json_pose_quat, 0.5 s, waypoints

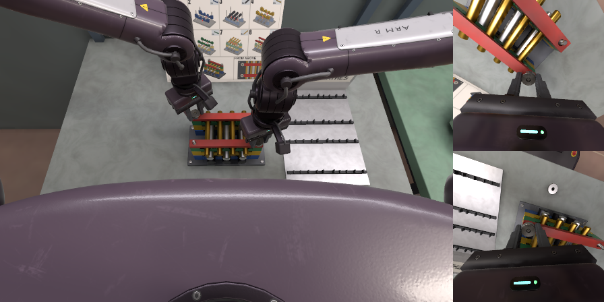R 361 -91 132, 0 0 -100, -36 93 0, 29. L 451 94 131, 0 0 -100, -60 80 0, 28. Base. Head 0 68. Camera 113 0 671, 37 0 -93, 0 -100 0
{"right": {"position": [0.361, -0.091, 0.132], "rotation": [0.002, 0.184, -0.983, 0.000], "gripper": 0.029}, "left": {"position": [0.451, 0.094, 0.131], "rotation": [0.002, 0.313, -0.950, 0.000], "gripper": 0.028}, "base": [0.000, 0.000, 0.000], "head": [-0.001, 1.185]}

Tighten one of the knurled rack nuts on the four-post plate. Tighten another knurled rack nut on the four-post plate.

{"right": {"position": [0.362, -0.092, 0.132], "gripper": 0.044}, "left": {"position": [0.451, 0.093, 0.132], "rotation": [0.002, 0.310, -0.951, 0.000], "gripper": 0.044}}
